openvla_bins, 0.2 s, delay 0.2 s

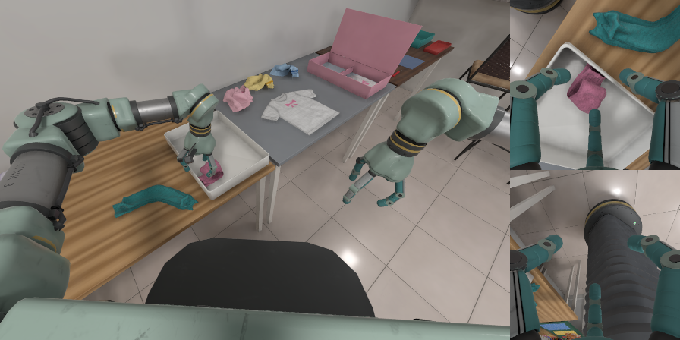R 275 57 496, -15 68 71, 1 72 -69, 89, tips 0 -53 147, 46 26 146, -46 26 147. L -188 -13 660, -20 67 72, -92 13 -38, 70, tips 0 43 147, 37 -21 147, -37 -22 147. Base. Head 3 52. Camera 1425, 0 -62 -79

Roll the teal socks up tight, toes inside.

128 128 128 128 128 128 162 128 128 128 128 128 128 128 128 128 125 137 120 129 148 147 126 128 128 128 128 128 128 128 128 128 128 128 128 128 128
